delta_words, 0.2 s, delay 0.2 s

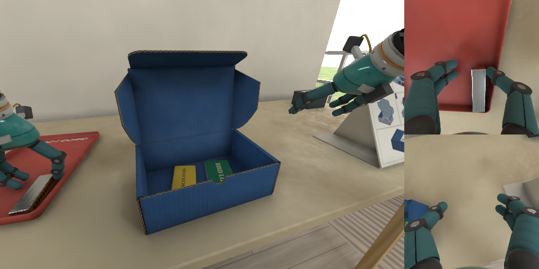R 270 116 379, -9 71 69, 99 0 13, 91, tips 0 -54 146, 12 54 146, -12 53 147. L -350 235 279, -5 98 17, 97 1 24, 52, tips 0 36 145, 12 -34 146, -12 -34 147. Base. Head -11 26. Camera 1059, 0 44 90, 100 0 0

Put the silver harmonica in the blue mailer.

R right 0 close 1t500500499i500500500m500499500 L right 3 down 1 near 30 ccw 1 tipright 1 open 2t500501500i500500500m500500500 B500500500
